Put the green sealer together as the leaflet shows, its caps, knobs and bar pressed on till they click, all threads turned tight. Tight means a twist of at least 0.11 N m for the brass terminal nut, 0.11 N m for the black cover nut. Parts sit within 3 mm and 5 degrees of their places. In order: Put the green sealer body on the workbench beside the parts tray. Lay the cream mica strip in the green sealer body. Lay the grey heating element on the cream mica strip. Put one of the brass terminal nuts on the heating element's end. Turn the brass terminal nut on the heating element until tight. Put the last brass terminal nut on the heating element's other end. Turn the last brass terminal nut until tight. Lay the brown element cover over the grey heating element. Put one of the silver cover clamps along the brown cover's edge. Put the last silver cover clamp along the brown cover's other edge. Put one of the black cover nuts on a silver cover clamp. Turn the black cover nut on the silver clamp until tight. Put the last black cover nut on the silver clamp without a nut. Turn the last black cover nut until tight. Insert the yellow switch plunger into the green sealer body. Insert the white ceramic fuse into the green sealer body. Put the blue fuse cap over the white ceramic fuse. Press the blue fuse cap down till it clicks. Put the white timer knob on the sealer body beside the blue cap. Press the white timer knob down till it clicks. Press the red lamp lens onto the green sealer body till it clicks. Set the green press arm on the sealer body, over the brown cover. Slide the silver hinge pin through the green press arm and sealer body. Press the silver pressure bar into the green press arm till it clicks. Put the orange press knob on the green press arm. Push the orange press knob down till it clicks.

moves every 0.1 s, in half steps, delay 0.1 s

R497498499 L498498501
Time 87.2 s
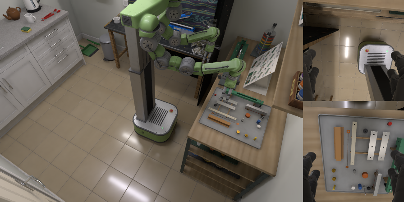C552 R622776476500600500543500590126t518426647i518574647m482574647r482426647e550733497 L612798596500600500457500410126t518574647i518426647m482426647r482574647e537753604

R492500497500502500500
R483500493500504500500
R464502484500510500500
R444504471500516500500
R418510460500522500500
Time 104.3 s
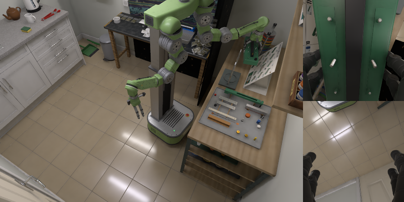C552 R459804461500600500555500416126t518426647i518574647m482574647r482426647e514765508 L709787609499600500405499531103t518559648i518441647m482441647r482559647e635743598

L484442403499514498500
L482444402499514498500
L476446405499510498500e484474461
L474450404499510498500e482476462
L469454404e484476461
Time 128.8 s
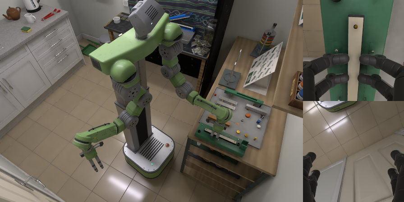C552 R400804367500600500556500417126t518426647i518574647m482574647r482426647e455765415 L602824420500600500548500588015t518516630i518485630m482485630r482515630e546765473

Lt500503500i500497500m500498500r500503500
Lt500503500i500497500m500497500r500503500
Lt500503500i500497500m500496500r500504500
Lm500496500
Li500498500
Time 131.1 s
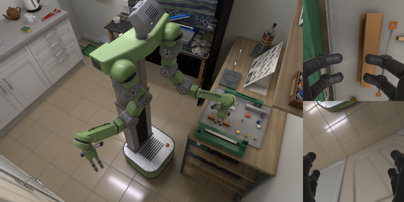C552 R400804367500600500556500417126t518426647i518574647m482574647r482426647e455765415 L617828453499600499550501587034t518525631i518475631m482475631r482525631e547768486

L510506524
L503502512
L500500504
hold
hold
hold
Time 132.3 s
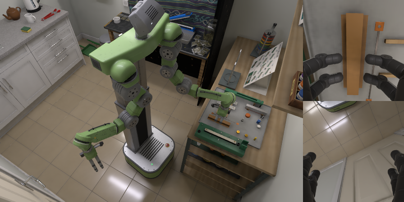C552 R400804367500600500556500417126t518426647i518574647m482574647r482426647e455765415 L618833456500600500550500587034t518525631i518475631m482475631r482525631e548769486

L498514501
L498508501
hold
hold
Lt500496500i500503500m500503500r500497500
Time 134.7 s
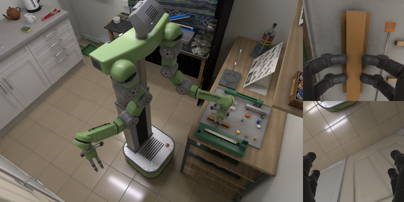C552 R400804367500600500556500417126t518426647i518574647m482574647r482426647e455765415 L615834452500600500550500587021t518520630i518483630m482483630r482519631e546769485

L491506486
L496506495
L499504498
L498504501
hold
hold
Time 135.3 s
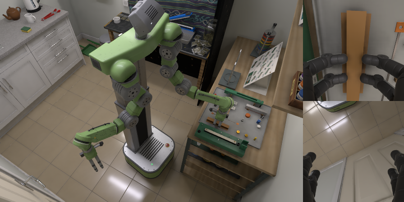C552 R399804367500600500556500417126t518426647i518574647m482574647r482426647e455765415 L614835450500600500550500587021t518520630i518483630m482483630r482519630e546770485

Li500501500m500502499r500497499
Lt500502500i500498500m500499500r500500499
Lt500503501i500494501m500495501r500503501
Lt500503501i500493501m500493501r500504501
Li500495501r500505502
Lt500501500m500497500r500503500
Lr500501500
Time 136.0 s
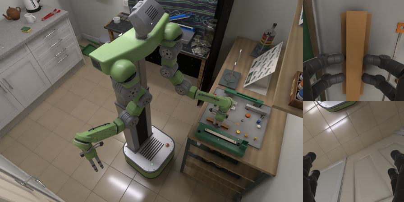C552 R400804367500600500556500417126t518426647i518574647m482574647r482426647e455765415 L614836450500600500550500587030t518523631i518477630m482477631r482523631e546770485

hold
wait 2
L501492502
L502484504t500497500i500503500m500503500r500497500
L505476511t500498499i500503499m500503499r500497499
L510476524t500497499i500504499m500504499r500496499
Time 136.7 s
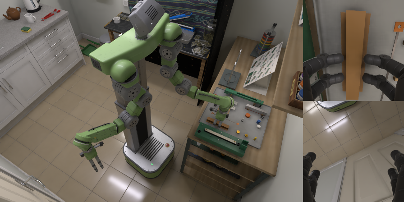C552 R400804367500600500556500417126t518426647i518574647m482574647r482426647e455765415 L615832451500600500550500587026t518521630i518479630m482479630r482522630e546769485

L520484541t500496500i500504500m500504500r500496500
L529494555i500504501m500504501r500496501
L533506560i500504501m500504501r500496501
L530512557500502500500t500497500i500504500m500504500r500495500
L523512542t500497500
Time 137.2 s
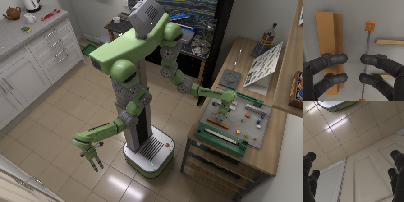C552 R400804367500600500556500417126t518426647i518574647m482574647r482426647e455765415 L622832463500600499550501586017t518517630i518484631m482484631r482516631e549769488

L512508525t500501500i500501499m500501499r500499499
L505502511t500499499i500504498m500504498r500496498
Lt500499500i500501500m500501500r500499500
Lt500499500i500502500m500502500r500498500
Lt500498499i500503499m500503499r500497499
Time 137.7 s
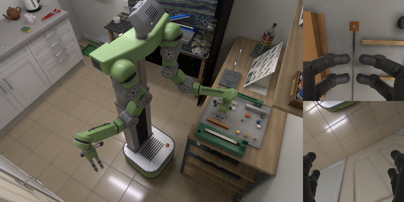C552 R400804367500600500556500417126t518426647i518574647m482574647r482426647e455765415 L624833466500600500551500586012t518515630i518487630m482487630r482513630e550769489

Lt500499501i500499501m500499501r500501501
Lt500499501r500502501
Lm500498501
hold
L498502501
L498506501
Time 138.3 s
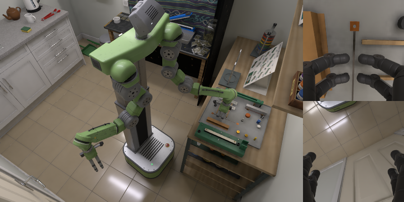C552 R400804367500600500556500417126t518426647i518574647m482574647r482426647e455765415 L624834466500600500551500586012t518514631i518486631m482486631r482514631e550769489

L499512503
L499518503
L499522503500498500500
L498522501
L500518500
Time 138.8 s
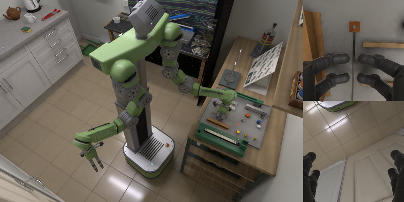C552 R400804367500600500556500417126t518426647i518574647m482574647r482426647e455765415 L624839466500600500550500587012t518514631i518486631m482486631r482514631e550769489

L498512501
hold
L498504501
Lt500497500i500503500m500503500r500497500
Lt500495500i500505500m500505500r500495500
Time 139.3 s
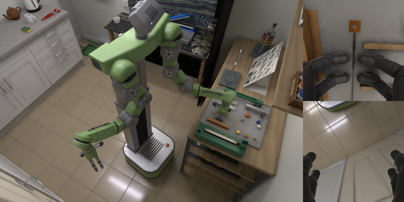C552 R399804367500600500556500417126t518426647i518574647m482574647r482426647e455765415 L624840466500600500550500587011t518514631i518486631m482486630r482514631e551769489

Lt500495500
Lt500496500i500505500m500505500r500495500
Lt500497500i500505500m500505500r500495500
Lt500497500i500505500m500505500r500495500
Lt500496500i500505500r500496500
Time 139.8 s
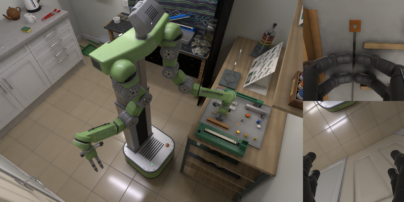C552 R399804367500600500556500417126t518426647i518574647m482574647r482426647e455765415 L624840466500600500550500587000t518507631i518493631m482493631r482508631e551769489

Lt500500499i500501499m500502499r500498499
L496504502t500498498i500504497m500505497r500495497
Lt500498497i500505496m500506496r500494496
hold
Lt500498498r500494497
hold
Lm500505497
hold
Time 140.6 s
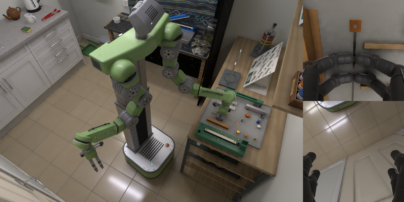C552 R400804367500600500556500417126t518426647i518574647m482574647r482426647e455765415 L624840466500600500550500587000t518508630i518493630m482493631r482508631e550770489

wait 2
L496498502
L496494502
L498486501
L497476495e499502498
L493470486e496502495
L483468470e492500493
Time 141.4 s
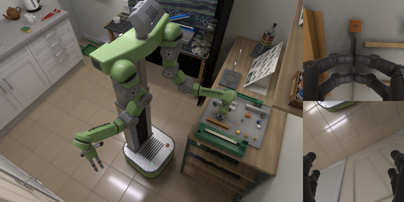C552 R400804367500600500556500417126t518426647i518574647m482574647r482426647e455765415 L623836465500600500550500587000t518508630i518493630m482493631r482508631e550770488

L476464454
L465462432
L460460417
L452456405
L450454400501498502500
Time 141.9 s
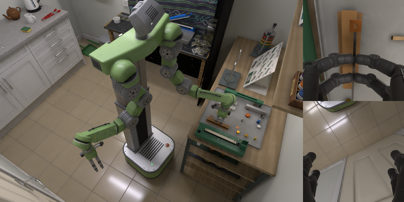C552 R400804367500600500556500417126t518426647i518574647m482574647r482426647e455765415 L614826447501600500550500587000t518508630i518493630m482493631r482508631e547768483

L450456402
L455458406
L461470419
L469482435
L477498458
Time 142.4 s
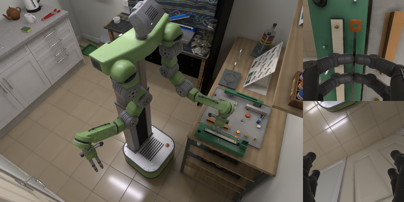C552 R400804366500600500556500417126t518426647i518574647m482574647r482426647e455765415 L604817424500600501549499587000t518508630i518493630m482493631r482508631e547763474

L486508476
L493512490
L497512499
L499508503
hold
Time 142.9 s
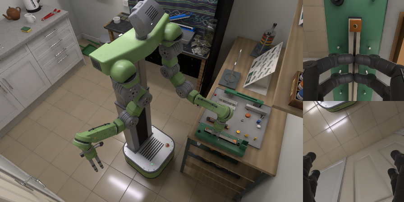C552 R400804367500600500556500417126t518426647i518574647m482574647r482426647e455765415 L602820420500600501549500587000t518508630i518493630m482493631r482508631e547763473

hold
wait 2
Lt500498500i500504498r500493496
L499502503500498500500
L500506500
L500512500
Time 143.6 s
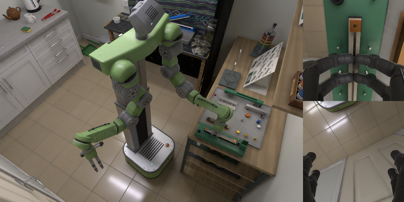C552 R400804367500600500556500417126t518426647i518574647m482574647r482426647e455765415 L602821420500600501548500587000t518508631i518493630m482493631r482508631e547763473

L499514503
L499514503
L501508502
hold
L499500503t500498499
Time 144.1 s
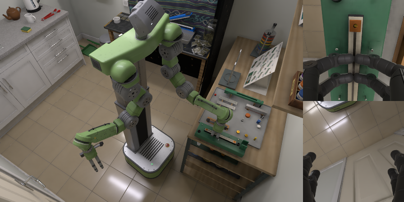C552 R400804367500600500556500417126t518426647i518574647m482574647r482426647e455765415 L602823420500600501548500587000t518508631i518493631m482493631r482508631e547764473

hold
hold
Lt500499499i500503498m500504498r500495497
Li500501499m500502499r500498499
Lt500501500i500499500m500499500r500501500
